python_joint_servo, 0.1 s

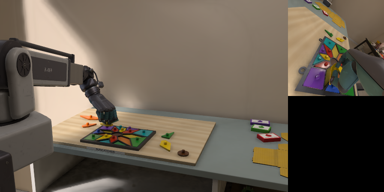R joints -20 77 123 -33 -94 118, 608 89 51, 1 0 -100, -10 -100 0, 0, tips 18 35 104, 19 58 103, 7 33 75, -8 30 68, -17 31 61. Torso joints 685. Base. Camera -396 -684 489, 83 49 -24, 51 -86 0
arm.servo_j([-0.348, 1.347, 0.123, -0.579, -1.639, 2.067])
arm.gripper.move(0.000)
arm.move_thumb(0.018, 0.035, 0.104)
arm.move_index(0.019, 0.058, 0.103)
arm.move_middle(0.007, 0.033, 0.075)
arm.move_ring(-0.008, 0.030, 0.068)
arm.move_little(-0.017, 0.031, 0.061)
torso.move(0.685)
base.move(0.000, 0.000, 0.000)

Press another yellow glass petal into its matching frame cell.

arm.servo_j([-0.347, 1.334, 0.126, -0.572, -1.640, 2.075])
arm.move_thumb(0.018, 0.037, 0.103)
arm.move_index(0.020, 0.054, 0.101)
arm.move_middle(0.007, 0.033, 0.076)
arm.move_ring(-0.008, 0.030, 0.067)
arm.move_little(-0.016, 0.031, 0.061)
